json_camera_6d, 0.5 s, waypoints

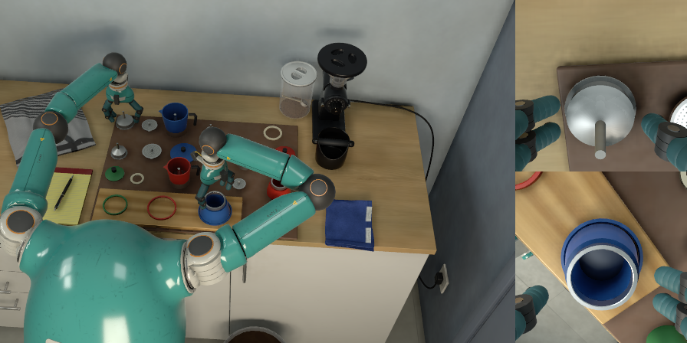R -124 66 1785, -4 62 78, 62 -60 51, 81, tips 0 -50 145, 12 49 146, -12 48 147. L -445 -180 2064, -4 63 78, 99 14 -6, 62, tips 0 40 145, 12 -39 146, -12 -39 146. Base. Camera 1551, 4 -62 -78
{"right": {"position": [-0.124, 0.066, 1.785], "rotation": [-0.784, -0.504, 0.364, 0.620, -0.600, 0.505], "gripper": 0.081, "thumb": [0.000, -0.050, 0.145], "index": [0.012, 0.049, 0.146], "middle": [-0.012, 0.048, 0.147]}, "left": {"position": [-0.445, -0.180, 2.064], "rotation": [0.143, -0.766, 0.627, 0.989, 0.137, -0.059], "gripper": 0.062, "thumb": [0.000, 0.040, 0.145], "index": [0.012, -0.039, 0.146], "middle": [-0.012, -0.039, 0.146]}, "base": [0.000, 0.000, 0.000]}

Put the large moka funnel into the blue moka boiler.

{"right": {"position": [-0.124, 0.066, 1.785], "rotation": [-0.784, -0.504, 0.364, 0.620, -0.600, 0.505], "gripper": 0.082, "thumb": [0.000, -0.050, 0.145], "index": [0.012, 0.049, 0.146], "middle": [-0.012, 0.049, 0.147]}, "left": {"position": [-0.445, -0.175, 2.071], "rotation": [0.143, -0.765, 0.628, 0.989, 0.135, -0.061], "gripper": 0.062, "thumb": [0.000, 0.040, 0.145], "index": [0.012, -0.039, 0.146], "middle": [-0.012, -0.039, 0.146]}, "base": [0.000, 0.000, 0.000]}
